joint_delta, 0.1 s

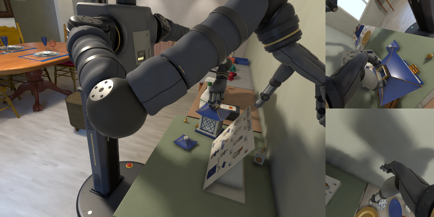R joints 75 43 -47 102 55 -98 42, 592 -228 435, 0 0 -100, 100 0 0, 96, tips 15 -12 123, 21 106 124, 4 106 125, -13 107 122, -28 104 102. L joints 44 78 -67 110 114 -54 -93, 396 292 167, 20 -6 -98, 22 97 -2, 40, tips 14 -18 124, 23 -74 126, 6 -73 125, -10 -43 56, -22 -42 51. Torso joints 668. Base. Camera 482 -662 607, -33 82 -47, 91 40 6

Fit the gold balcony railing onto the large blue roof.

L503502503504501496504504t500502500i500497500m500497500r500501500l501500501 B500500500
